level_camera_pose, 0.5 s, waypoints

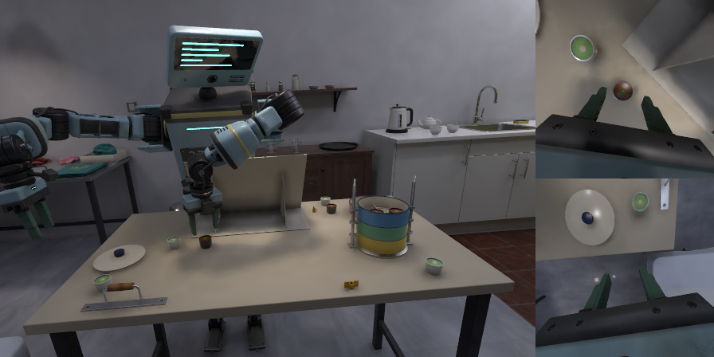R -603 302 661, 13 99 3, 20 0 -98, 50. L -222 398 817, -7 99 13, 83 -1 56, 62. Base. Camera 1287, -1 29 96, 100 5 0
R349575415513599503520500402050 L444599454493599513583499556062 B500500500

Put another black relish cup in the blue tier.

L444610454493599512583499556062
